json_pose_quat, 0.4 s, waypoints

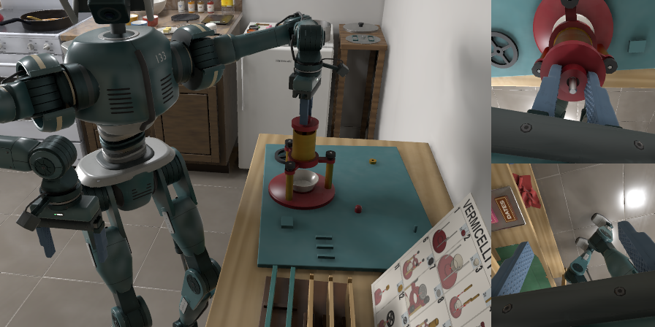R 404 -312 1014, 0 -1 -100, -72 -69 1, 96. L 366 336 1094, 0 0 -100, 51 -86 0, 27. Base. Camera 1151 -480 1608, -68 53 -50, 62 78 -1
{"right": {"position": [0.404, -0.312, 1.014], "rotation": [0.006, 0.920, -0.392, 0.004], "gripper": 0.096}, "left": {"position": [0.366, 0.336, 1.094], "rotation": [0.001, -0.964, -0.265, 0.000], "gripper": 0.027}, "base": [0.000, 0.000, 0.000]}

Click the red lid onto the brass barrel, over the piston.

{"right": {"position": [0.404, -0.312, 1.013]}, "left": {"position": [0.366, 0.336, 1.077], "gripper": 0.000}}
